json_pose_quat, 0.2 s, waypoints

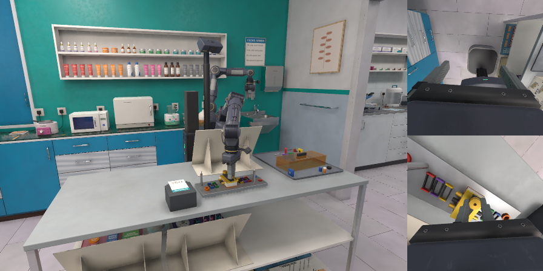R -127 -773 80, 0 -1 -100, -73 -68 1, 23. L 418 151 385, 0 0 -100, 0 -100 0, 110. Base. Camera -527 -1747 537, 25 94 -23, 97 -26 -1
{"right": {"position": [-0.127, -0.773, 0.080], "rotation": [0.004, 0.916, -0.400, 0.002], "gripper": 0.023}, "left": {"position": [0.418, 0.151, 0.385], "rotation": [0.001, -1.000, 0.000, 0.001], "gripper": 0.110}, "base": [0.000, 0.000, 0.000]}

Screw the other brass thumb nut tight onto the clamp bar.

{"right": {"position": [-0.127, -0.773, 0.081], "rotation": [0.003, 0.790, -0.613, 0.000], "gripper": 0.013}, "left": {"rotation": [0.000, -1.000, 0.000, 0.000]}}
